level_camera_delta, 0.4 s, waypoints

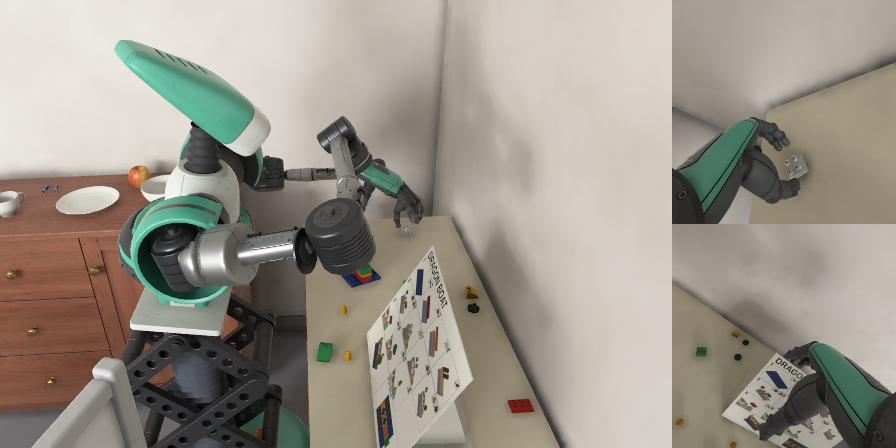R 96 627 1123, 0 100 0, 100 0 2, 96, tips 15 -12 123, 21 106 124, 4 106 125, -13 107 122, -28 104 102. L 210 930 1613, -1 100 0, -88 0 -48, 50, tips 14 -14 124, 24 -79 126, 6 -79 126, -10 -41 65, -21 -40 59. Base. Camera 1700, -1 50 87, 100 2 0

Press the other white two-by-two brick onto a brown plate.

L500526504500500500488t501496500i500504500m500504500r500500501l500501500 B500500500
